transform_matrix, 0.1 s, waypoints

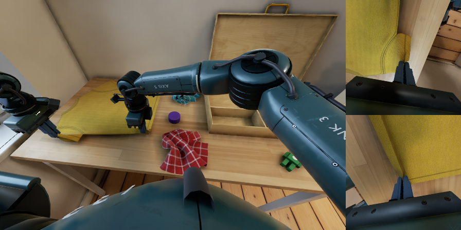R 409 175 762, 0 1 -100, 100 3 0, 3. L 324 478 792, 1 0 -100, -100 -3 -1, 3. Base. Head 8 46. Camera 109 11 1175, 69 10 -72, 14 -99 0
right matrix: -0.028 1.000 -0.003 0.409 1.000 0.028 0.009 0.175 0.009 -0.002 -1.000 0.762; gripper: 0.003
left matrix: 0.028 -1.000 0.006 0.324 -1.000 -0.028 -0.005 0.478 0.005 -0.006 -1.000 0.792; gripper: 0.003
base: 0.000 0.000 0.000
head: 0.140 0.802

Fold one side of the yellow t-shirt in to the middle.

right matrix: -0.041 0.999 -0.005 0.414 0.999 0.041 -0.006 0.175 -0.006 -0.005 -1.000 0.768; gripper: 0.000
left matrix: 0.029 -1.000 0.004 0.339 -1.000 -0.029 -0.005 0.478 0.005 -0.004 -1.000 0.811; gripper: 0.000
head: 0.142 0.802
